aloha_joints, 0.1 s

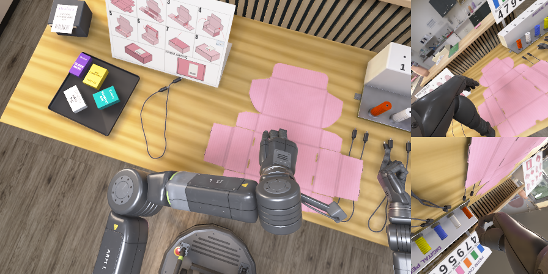R joints 33 51 -34 84 22 -11 -71, 657 -411 1001, 89 -44 5, 44 84 -32, 0, tips 33 78 94, 28 106 124, 5 40 64, -10 38 59, -22 37 54. L joints 88 10 -61 93 50 -108 66, 504 -12 1168, 0 0 -100, -100 0 0, 96, tips 15 12 123, 21 -106 124, 4 -106 125, -13 -107 122, -28 -104 102. Torso joints 343. Base. Camera 369 111 1823, 21 8 -97, 31 -95 -1
[1.536, 0.178, -1.058, 1.621, 0.869, -1.886, 1.145, 1.00, 0.015, 0.012, 0.123, 0.021, -0.106, 0.124, 0.004, -0.106, 0.125, -0.013, -0.107, 0.122, -0.028, -0.104, 0.102, 0.569, 0.891, -0.596, 1.460, 0.390, -0.196, -1.239, 0.00, 0.033, 0.078, 0.094, 0.028, 0.106, 0.124, 0.005, 0.040, 0.064, -0.010, 0.038, 0.059, -0.022, 0.037, 0.054, 0.343, 0.000, 0.000, 0.000]

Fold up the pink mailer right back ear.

[1.537, 0.177, -1.058, 1.621, 0.869, -1.886, 1.146, 1.00, 0.015, 0.012, 0.123, 0.021, -0.106, 0.124, 0.004, -0.106, 0.125, -0.013, -0.107, 0.122, -0.028, -0.104, 0.102, 0.674, 0.851, -0.651, 1.379, 0.695, -0.455, -1.034, 0.00, 0.033, 0.078, 0.094, 0.028, 0.110, 0.121, 0.005, 0.040, 0.064, -0.010, 0.038, 0.058, -0.022, 0.037, 0.055, 0.343, 0.000, 0.000, 0.000]
